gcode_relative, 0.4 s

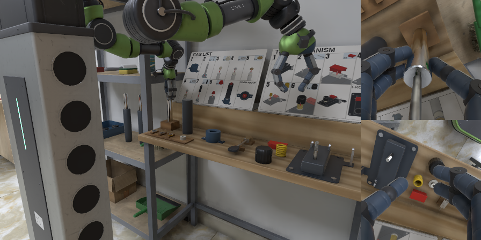R 371 -400 264, 0 0 -100, -50 86 0, 30, tips 0 -24 145, 12 23 147, -12 23 147. L 529 204 165, 0 0 -100, 49 87 0, 18, tips 0 17 144, 12 -18 146, -12 -18 146. Base. Camera -339 -568 337, 75 61 -24, 63 -78 -1

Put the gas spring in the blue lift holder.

T1 G91 G1 X0.3 Y0.1 Z-0.1 A0.0 B0.0 C0.0 S30.1
T2 G91 G1 X0.0 Y0.6 Z33.6 A0.0 B0.0 C0.0 S3.1
